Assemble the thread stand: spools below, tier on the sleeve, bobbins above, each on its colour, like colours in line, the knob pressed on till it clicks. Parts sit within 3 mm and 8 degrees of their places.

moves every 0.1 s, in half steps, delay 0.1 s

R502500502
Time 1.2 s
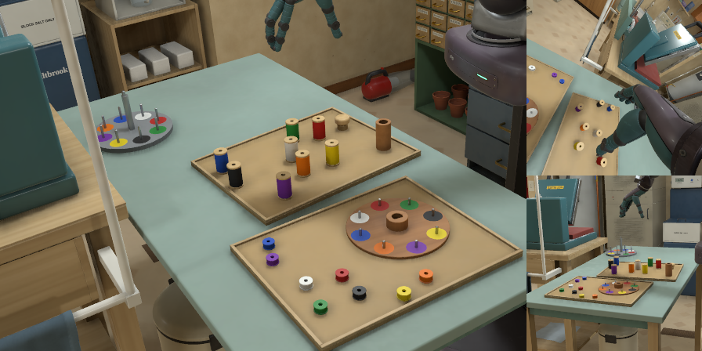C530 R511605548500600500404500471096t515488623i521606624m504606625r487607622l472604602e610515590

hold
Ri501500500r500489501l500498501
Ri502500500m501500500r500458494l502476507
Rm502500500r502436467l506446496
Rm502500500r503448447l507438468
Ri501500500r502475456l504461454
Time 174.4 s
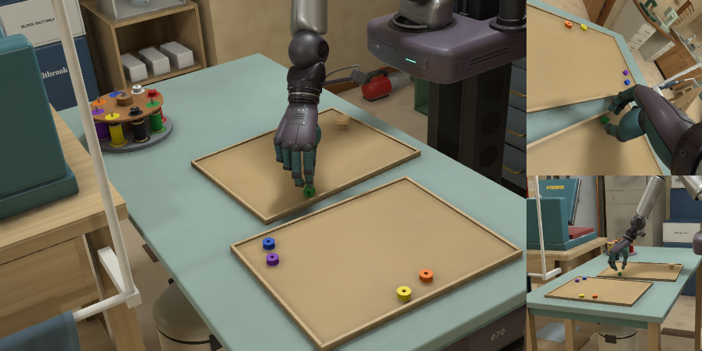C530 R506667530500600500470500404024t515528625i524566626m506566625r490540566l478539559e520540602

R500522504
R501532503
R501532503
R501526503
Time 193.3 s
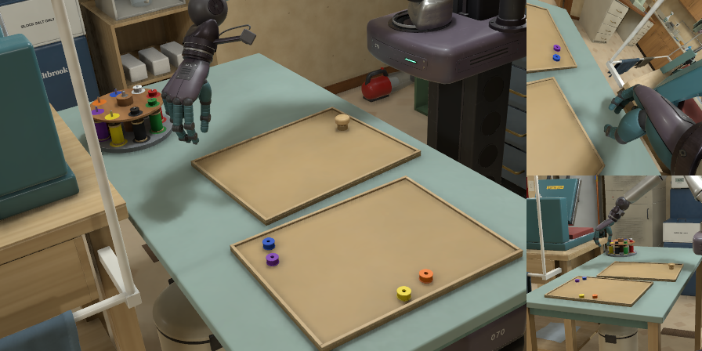C530 R456647544500600500454500411030t515525624i523569625m506569625r490540566l478539560e512544627

R566498371500480500500
R566498371500482500500
R567498374500482500500
R568498372499482502500
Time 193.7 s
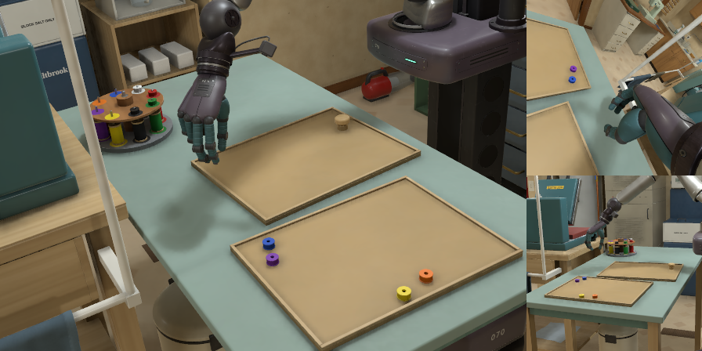C530 R466647523500600500464501407030t515525624i523569625m506569625r490540566l478539560e512545613

R567500374497480501500
R566502371498480499500
R565512375498480499500
R563524379500482500500
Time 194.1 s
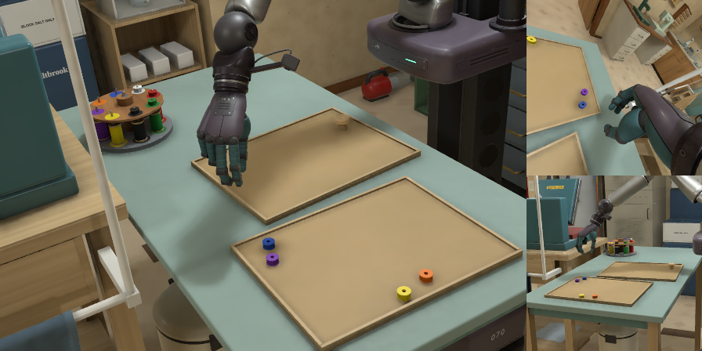C530 R477647502500600500474500403030t515525624i523569625m506569625r490540566l478539560e514548599

R558550392499484502500
R551574406499486502500
R536590433
R523592457
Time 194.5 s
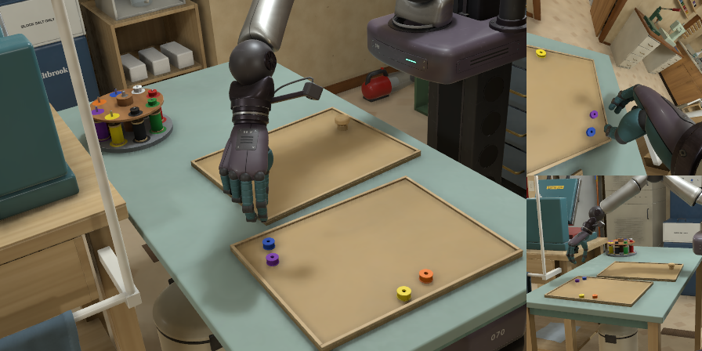C530 R487658483500600500483500401030t515525624i523569625m506569625r490540566l479539560e514559582

R512578479
R505560491
R503536499
hold
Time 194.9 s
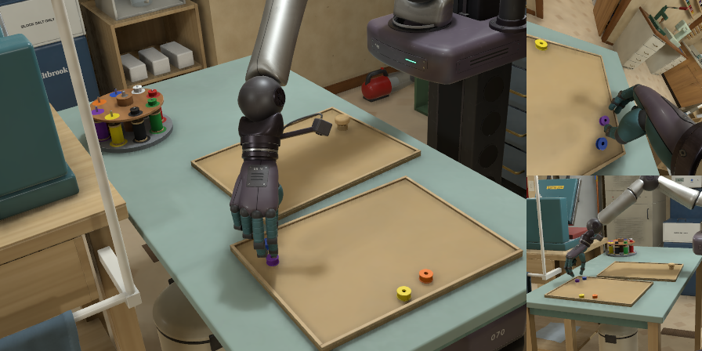C530 R488669480500600500484500401030t515525624i523569625m506569625r490540566l479539560e513567577

hold
R501500503
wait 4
R500496504
hold
hold
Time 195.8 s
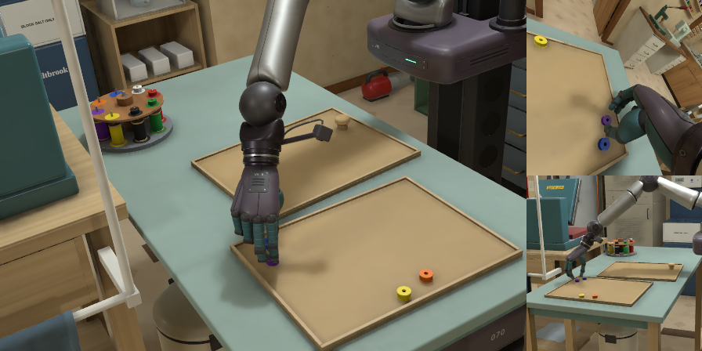C530 R488670480500600500484500401030t515525624i523569625m506569625r490540566l479539560e513567577

R500498504
hold
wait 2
R499508502
R500518504
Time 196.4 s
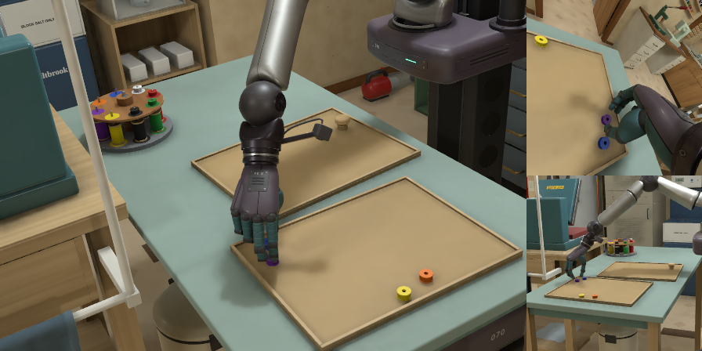C530 R488670480500600500484500401030t515525624i523569625m506569625r490540566l479539560e513567577

R500524504
R501522503t500504500i500495500m500495500
R501516503
R501512503i500495500
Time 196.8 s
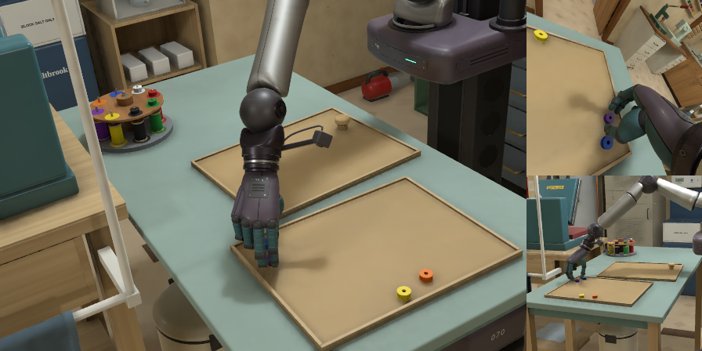C530 R488674480499600500484500401024t515527624i523566626m506566625r490540566l479539560e512570576

Rt500503500i500495500m500495500
Rt500503500
Rt500503500
Rt500499500m500499500
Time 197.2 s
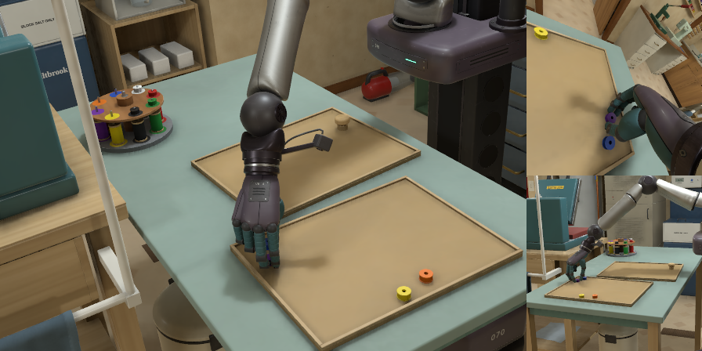C530 R488675480499600500484500401017t515529624i524562626m506562625r490540566l479539560e512570576

Rt500504499i500497499m500498499r500500499l500500499
Rt500509497i499494498m500496498r500500497l501500497
Rt501513497i499494498m500495498
Rr500500497l501501497
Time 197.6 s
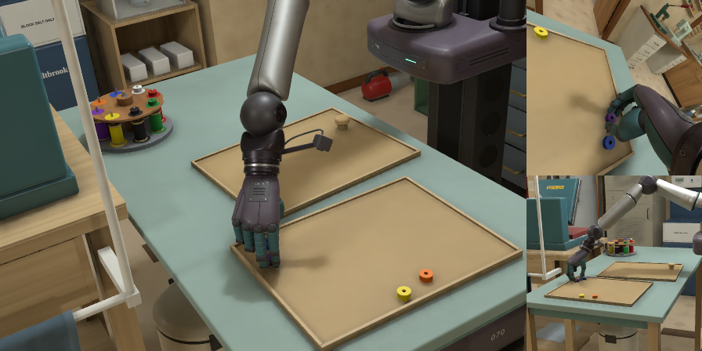C530 R488675480500600500484500401015t515530624i524560625m506561625r490540564l479539558e512570576

R501484503i499494498m499494498r500500497l501501497
R499460502500502500500r500500497
R495426507500506500500t501511497r500500497l500500498
R490394515500512500500r500500497l500500498
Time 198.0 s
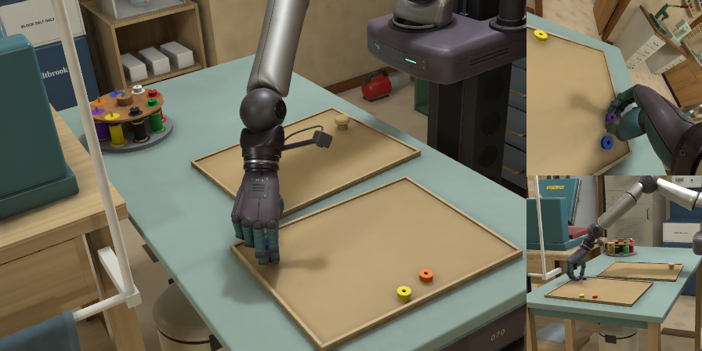C530 R488672480500600500483500401014t515531624i523560625m506560625r490540561l479540555e512569576

R476376534500516500500
R462378556500518500500r500501498l500501498
R445398577500520500500
R430426595501520498500
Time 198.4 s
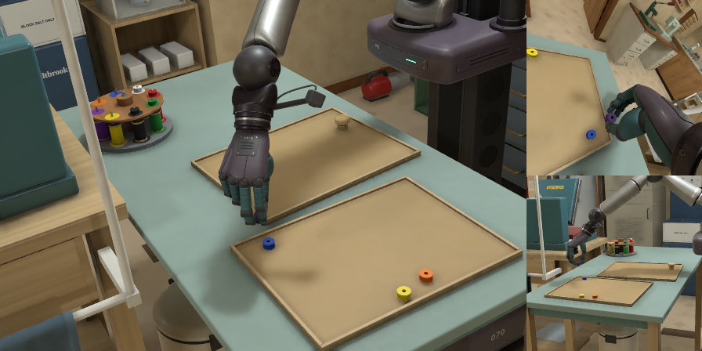C530 R482651487499600500474500404014t515531624i523560625m506560625r490541558l479541552e517553584

R420454609501520498500r499501499l500501499
R414476615500520500500
R412488619500520500500
R411494620500520500500r500501499
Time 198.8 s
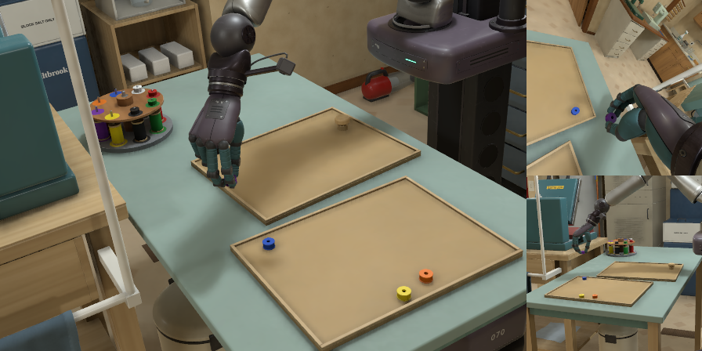C530 R471646502500600500464500407014t515531624i523560625m506560625r490541557l478542551e516548593

R411498620500520500500
R411498620500520500500
R411498620500520500500
R411498620500520500500
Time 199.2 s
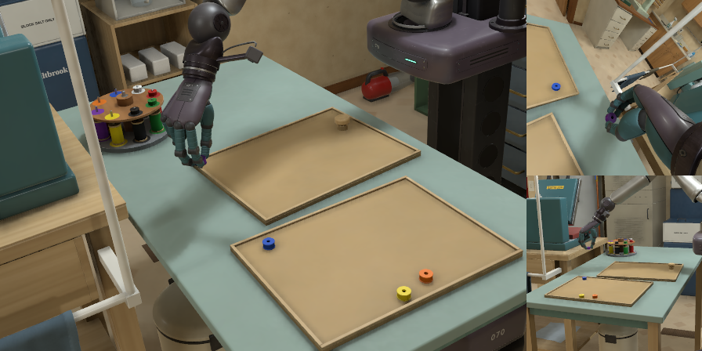C530 R455646524500600500453500412014t515531624i523560625m506560625r490542556l478542551e512547608

R411498620500520500500
R412498619500518500500
R412498619500520500500
R412500619500520500500
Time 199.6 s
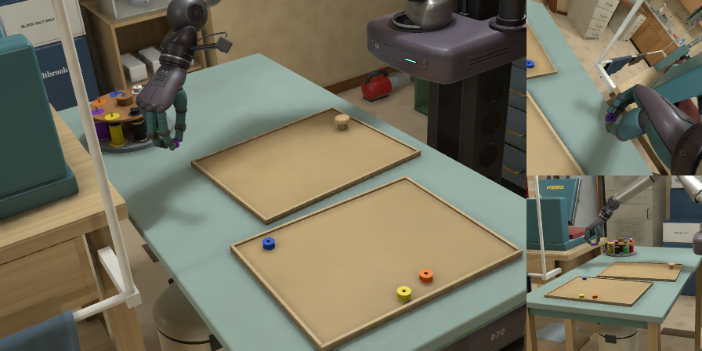C530 R440645543500600500443500418014t515531624i523560625m506560625r490542556l478542551e509548619

R411500620500520500500
R411500620500520500500
R412498619500520500500
R412498619502520501500
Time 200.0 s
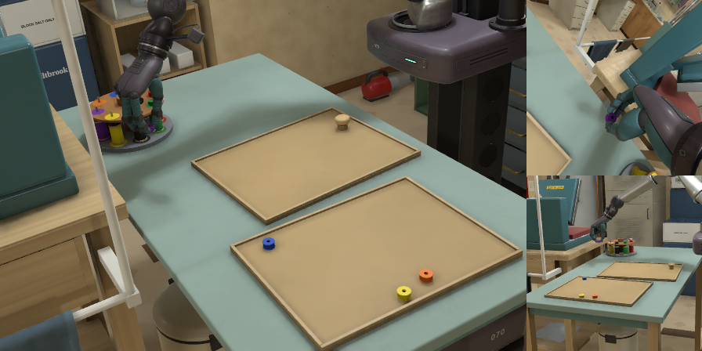C530 R427646559500600500436500424014t515531624i523560625m506560625r490542556l478542551e507550626

R412498619502520501500e480538548
R412498619501520503500e478540545
R412498619499520502500
R412498619499520502500
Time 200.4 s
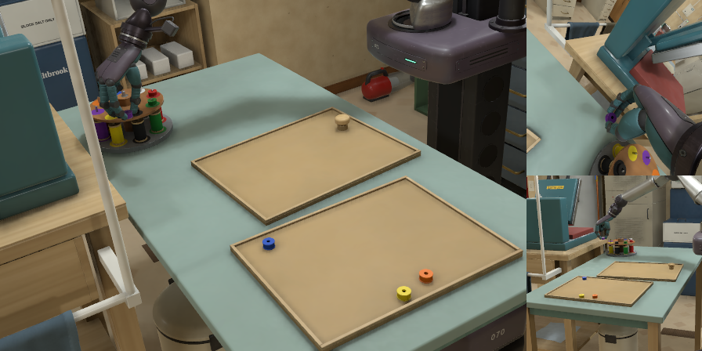C530 R411646581500600500427500432014t515531624i523560625m506560625r490542556l478542551e503557635

R413500617500520500500
R413502617500520500500
R419508611500518500500
R427514601500514500500
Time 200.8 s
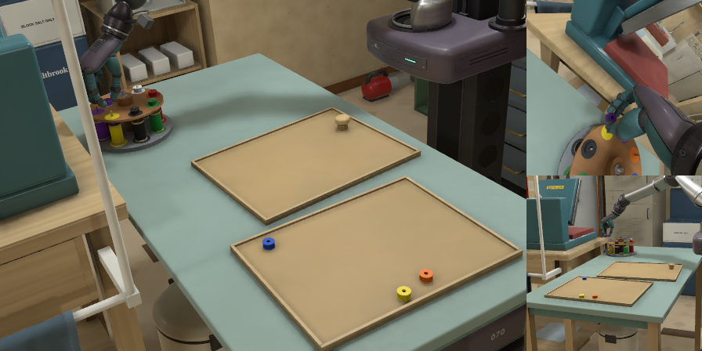C530 R398646597500600500420500440014t515531624i523560625m506560625r490542556l478542551e500564639

R442522579501510503500
R460526555
R477524532
hold
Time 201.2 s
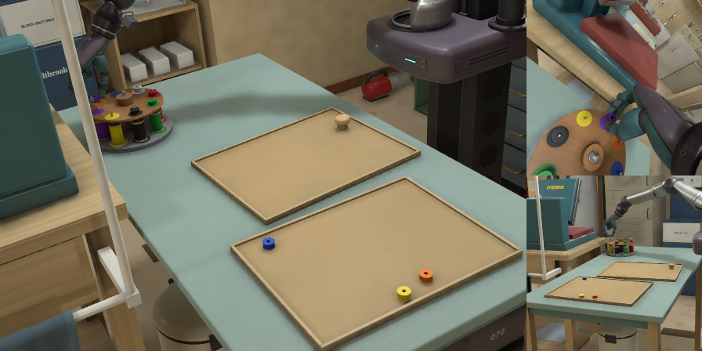C530 R389650610500600500417500444014t515531624i523560625m506560625r490542556l478542551e495575640

R498506506500500500500
hold
hold
hold
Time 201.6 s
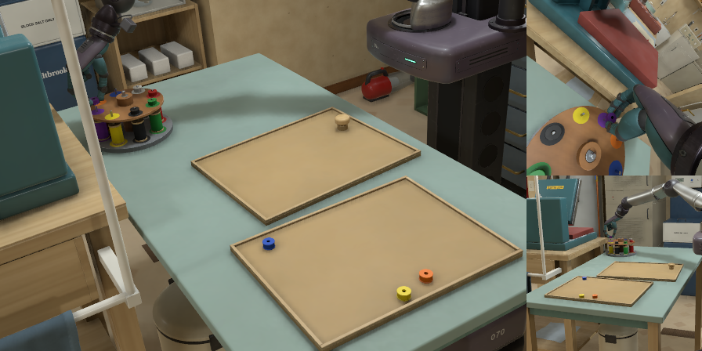C530 R388651611500600500417500444014t515531624i523560625m506560625r490542556l478542551e494578640

hold
hold
R503498497
R504498495
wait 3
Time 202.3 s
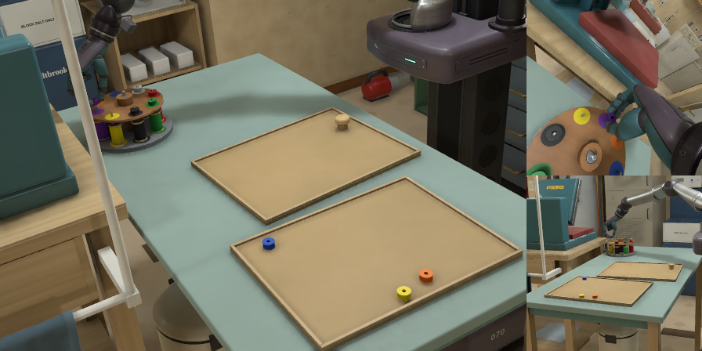C530 R388651610500600500417500444014t515531624i523560625m506560625r490542556l478542551e494578640

hold
R504498501
R504500500
R504504500
R504508500t500512496m501495498r500501499
R502512501
R502514501
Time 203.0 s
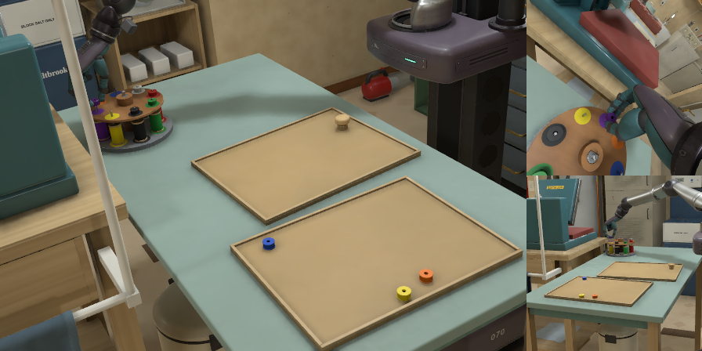C530 R388652610500600500417500444014t515531624i524560625m506560625r490542556l478542551e494578640

R503514499
R503514499
R504514500
R504512500
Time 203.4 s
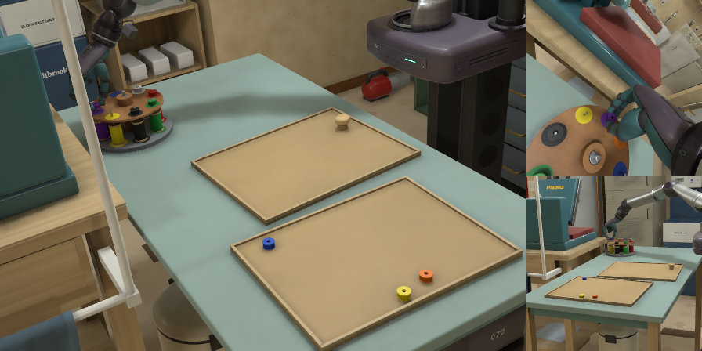C530 R388654610500600500417500444014t515531624i524560625m507561625r490543556l478542551e494579640

R503508499
R503504499
hold
hold
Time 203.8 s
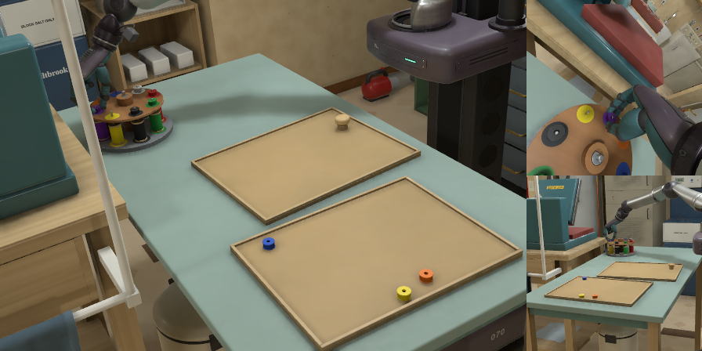C530 R388656610500600500417500444014t515531624i524560625m507561625r490543556l478542551e494580641

Rt502511497
R503496499t501505499i500497499m500497499
Rt500499500i500501500m500501500
R503494499t499498500i500503500m500503500
